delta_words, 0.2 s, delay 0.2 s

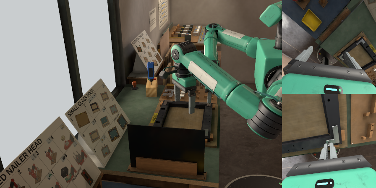R 356 759 1567, 0 100 1, 25 -1 97, 8. L 138 513 1037, 1 100 0, -34 0 94, 110. Base. Camera 821, -2 41 91, 100 6 0

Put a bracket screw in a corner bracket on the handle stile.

R left 2 down 7 tipaway 0 close 8 B500500500
